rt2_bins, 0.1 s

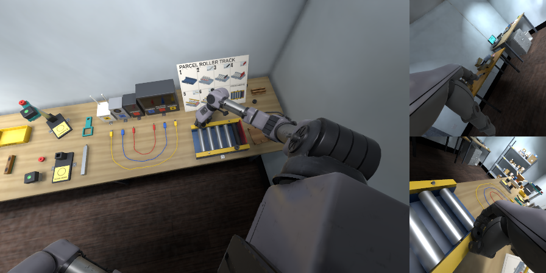R 404 -413 76, 0 -2 -100, 50 87 -1, 33, tips 15 23 124, 23 71 126, 5 71 126, -11 40 66, -27 38 59. L 436 495 296, -26 37 -89, 11 -91 -41, 96, tips 15 12 123, 26 -105 124, 5 -106 125, -16 -106 122, -40 -102 103. Base. Head -60 68. Camera 188 -49 924, 19 -32 -93, -87 -50 0

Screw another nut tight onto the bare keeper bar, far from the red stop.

0 129 128 128 129 127 171 168 128 128 128 128 128 128 128 128 128 128 128 128 128 128 128 128 128 128 128 128 128 0 128 128 128 128 128 128 128 128 128 128 128 128 128 128 128 128 128 128 128 128
